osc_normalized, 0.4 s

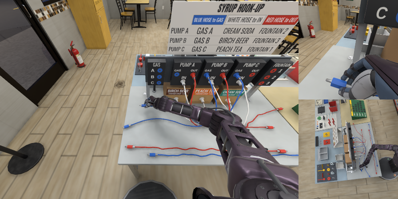R 595 -63 75, 14 54 -83, 96 -28 -1, 10, tips 13 26 104, 21 49 106, 5 48 105, -8 34 52, -17 33 46. Base. Head -9 49. Camera 128 -14 664, 65 -10 -75, -15 -99 0

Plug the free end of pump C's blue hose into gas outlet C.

[-0.105, -0.173, 0.328, 0.372, 0.418, -0.459, 1.00, 0.000, 0.000, 0.000, 0.000, 0.000, 0.000, 0.000, 0.000, 0.000, 0.000, -0.001, -0.008, -0.003, 0.000, -0.013, 0.000, 0.000, 0.000, 0.000, 0.000]
